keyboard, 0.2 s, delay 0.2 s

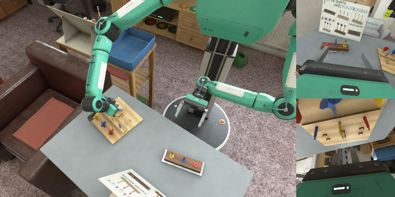R -158 930 633, 46 77 44, -69 1 72, 29. L 194 880 528, -46 26 -85, -88 1 48, 110. Base. Camera 1012, 0 80 60, 100 0 0

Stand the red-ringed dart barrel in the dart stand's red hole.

R> f20 x5
